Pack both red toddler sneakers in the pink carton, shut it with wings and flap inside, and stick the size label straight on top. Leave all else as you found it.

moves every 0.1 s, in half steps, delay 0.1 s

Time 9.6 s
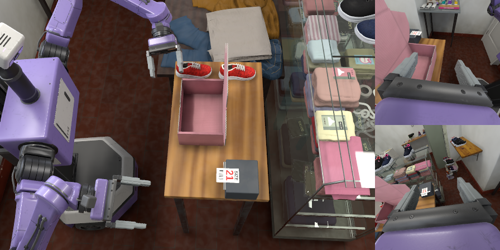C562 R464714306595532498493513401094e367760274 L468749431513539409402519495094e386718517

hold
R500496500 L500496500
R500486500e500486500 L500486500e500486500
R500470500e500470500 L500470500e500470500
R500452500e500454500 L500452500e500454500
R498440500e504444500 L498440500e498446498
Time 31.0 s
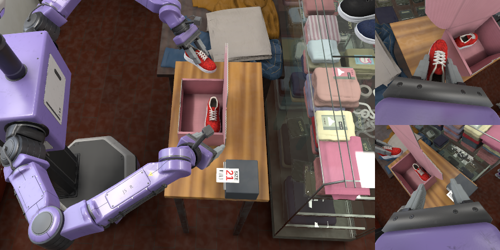C562 R506734358544569557579500439062e408712291 L497769463552570451438492422041e398713527

L383458454504542498500
L390460440504544498500
L413464417504544498500
L440472399504546500500
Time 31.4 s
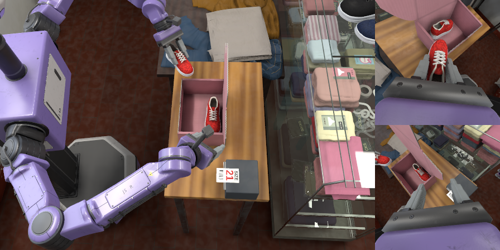C562 R506734358544569557579500439062e408712291 L478762455540571442420495440041e387713533

L480484385504544500500
L513494383504544500500
L540504388504544498500
L554508395504544498500
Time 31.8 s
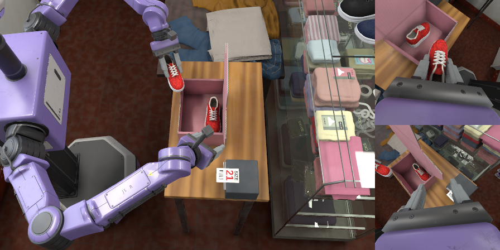C562 R506734358544569557579500439062e408712291 L474759436523573435407497463041e396710527

L563512402504544496500
L569514408504542496500
L571516412504542496500
L570516418504540496500
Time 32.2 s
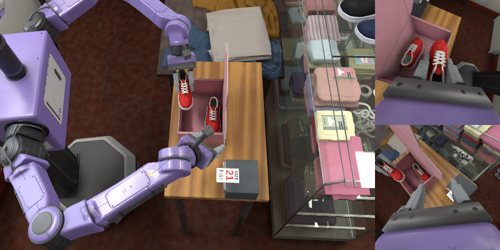C562 R506734358544569557579500439062e408712291 L485761419506574433401499489041e414712510

L549510443502528498500
L525506473
hold
hold
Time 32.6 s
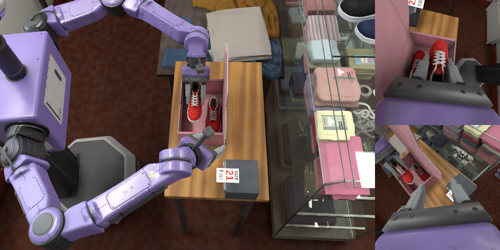C562 R506735358544569557579500439062e408712291 L493763409496575434400499505041e424717490

hold
hold
hold
hold
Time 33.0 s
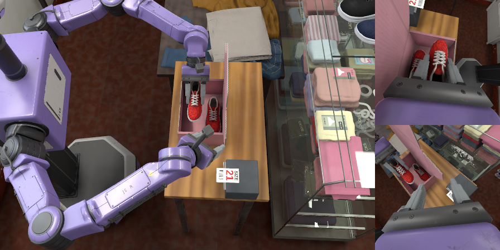C562 R506735358544569557579500439062e408712291 L493763410497575434400500505041e424717491

L500498500
hold
hold
hold
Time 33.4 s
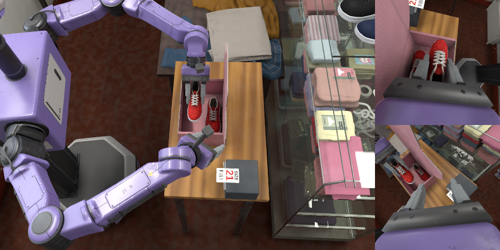C562 R506734358544569557579500439062e408712291 L493763410497575434400500505041e424717490

hold
hold
L500544500
L500588500
L500622500
